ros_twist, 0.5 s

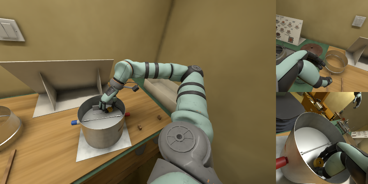R 404 -268 117, -2 -6 -100, 18 98 -7, 17, tips 10 24 104, 18 55 105, 3 53 104. L 460 229 283, 10 -74 -66, -93 -30 20, 31, tips 13 -17 104, 18 -61 105, 4 -61 105. Base. Head -53 30. Camera 155 -73 465, 41 -70 -59, -79 -60 16

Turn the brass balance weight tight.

right_twist: {linear: {x: -0.002, y: -0.001, z: 0.005}, angular: {x: 0.01, y: 0.01, z: 0.12}}
right_gripper: {position: 0.002}
right_thumb: {thumb_x: 0.000, thumb_y: 0.000, thumb_z: 0.000}
right_index: {index_x: -0.001, index_y: -0.003, index_z: -0.002}
right_middle: {middle_x: 0.000, middle_y: 0.000, middle_z: 0.000}
left_twist: {linear: {x: 0.000, y: 0.000, z: 0.000}, angular: {x: 0.00, y: 0.00, z: 0.00}}
left_gripper: {position: 0.031}
left_thumb: {thumb_x: 0.000, thumb_y: 0.000, thumb_z: 0.000}
left_index: {index_x: 0.000, index_y: 0.000, index_z: 0.000}
left_middle: {middle_x: 0.000, middle_y: 0.000, middle_z: 0.000}
cmd_vel: {linear: {x: 0.000, y: 0.000}, angular: {z: 0.000}}
head: {pan: 0.00, tilt: 0.00}
